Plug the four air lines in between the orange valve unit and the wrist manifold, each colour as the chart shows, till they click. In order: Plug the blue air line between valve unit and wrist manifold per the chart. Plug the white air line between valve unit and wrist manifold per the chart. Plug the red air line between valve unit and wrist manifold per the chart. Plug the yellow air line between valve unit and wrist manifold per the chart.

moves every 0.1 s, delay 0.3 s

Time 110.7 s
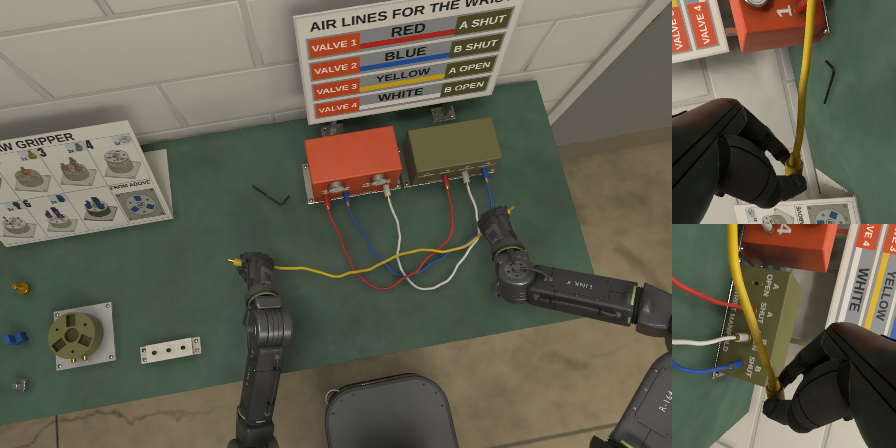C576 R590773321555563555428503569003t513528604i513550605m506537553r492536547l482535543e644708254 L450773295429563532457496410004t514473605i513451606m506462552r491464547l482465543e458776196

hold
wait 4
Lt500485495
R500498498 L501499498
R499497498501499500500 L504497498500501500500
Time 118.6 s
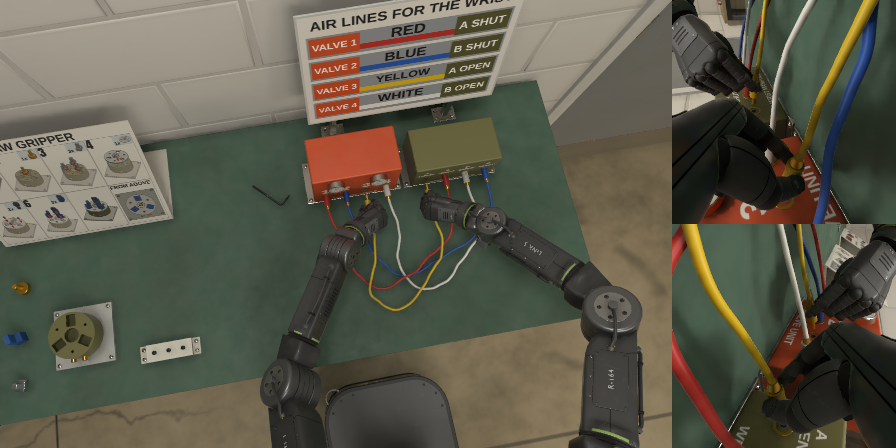C576 R556803341487568572402500482004t513528604i513550605m506538552r492536547l482535543e622734263 L520803335488568572401500483004t512472604i514451606m506462552r491464547l482465543e478760232

R498499506 L499498506
R498499505501500500500 L499498504501499500500
R499498503503500501500 L499498502503499501500
R499498501505500501500 L500497500506500501500
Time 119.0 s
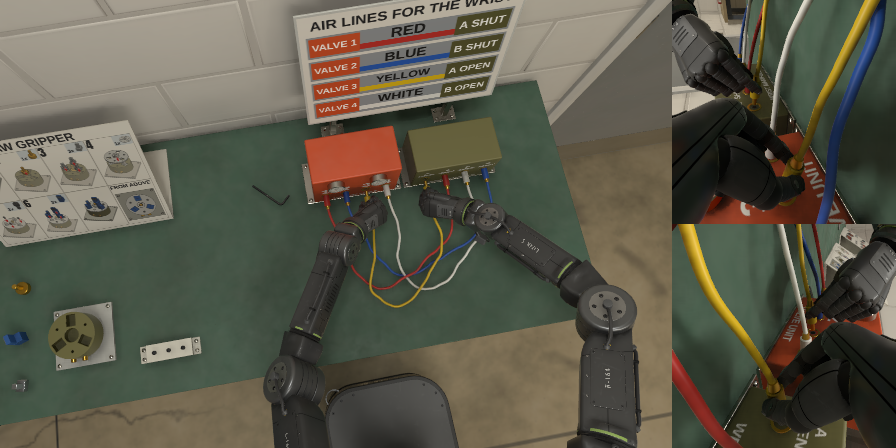C576 R556803343487568572402500482004t513528604i513550605m506538552r492536547l482535543e619735263 L520803337488568572401500483004t512472604i514450606m506462552r491464547l482465543e480758234

R500497500508501502500 L500497499508500501500
R500498499509501502500 L500497498509500502500
R500498499510500502500 L499497498510500502500
R500498500510500502500 L499497499510500502500
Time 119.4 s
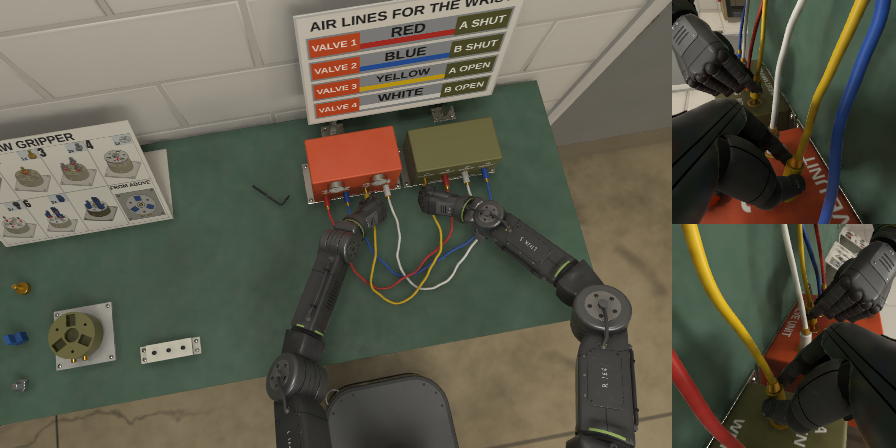C576 R555803345486566574402500482004t514527604i513550605m506538552r492536547l482535543e619737262 L520802338487566574402500483004t513472604i513450606m506462552r491464547l482465543e480759233

R500499500508500502500 L499498500508500501500
L499499500
R500499500503500500500 L499499500503499500500t501484495i503516494
Rt501517494i503484494 Lt501481493i503519492
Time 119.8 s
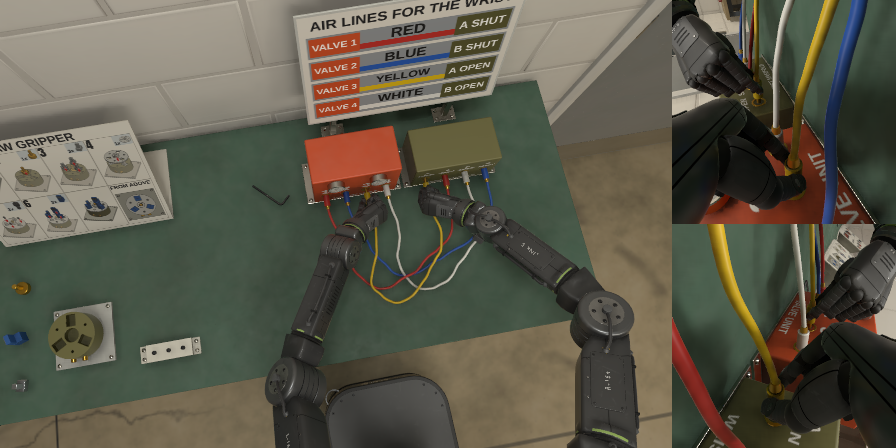C576 R555802345485557581402499483004t514528604i513549605m506538552r492536547l482535543e622742260 L520802339486557581401500483004t514472604i513450606m506462552r491464547l482465543e479761231

Rt501520492i503481492 Lt502479492i504522491
Rt501523491i504479491 Lt502476490i500525488
Rt501525489i501476488 Lt503473488i498527486
Rt502527487i499474485 Lt505471486i504529484
